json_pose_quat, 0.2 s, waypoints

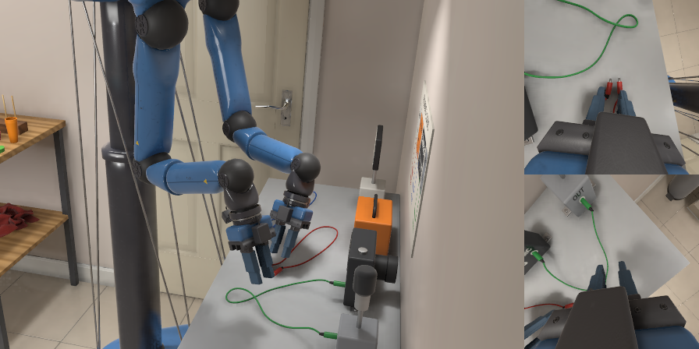R 365 -396 124, 33 -21 -92, -54 -84 -1, 26. L 367 -179 60, -17 -40 -90, -92 40 0, 26. Base. Camera 568 -1406 812, -19 90 -40, 97 22 4
{"right": {"position": [0.365, -0.396, 0.124], "rotation": [0.054, 0.939, -0.279, 0.194], "gripper": 0.026}, "left": {"position": [0.367, -0.179, 0.060], "rotation": [0.185, 0.536, -0.814, 0.122], "gripper": 0.026}, "base": [0.000, 0.000, 0.000]}

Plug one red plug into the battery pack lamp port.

{"right": {"position": [0.366, -0.395, 0.124], "rotation": [0.054, 0.940, -0.278, 0.189]}, "left": {"position": [0.368, -0.188, 0.021], "rotation": [0.184, 0.540, -0.812, 0.124], "gripper": 0.017}, "base": [0.000, 0.000, 0.001]}
